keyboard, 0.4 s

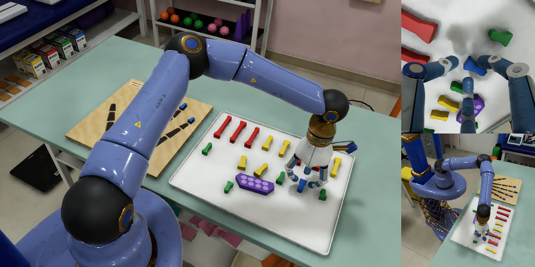R 279 705 538, 0 100 0, -48 0 -88, 32, tips 0 -24 146, 21 12 147, -21 12 147. Base. Camera 741, 0 71 71, 100 1 0

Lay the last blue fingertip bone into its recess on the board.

> f11
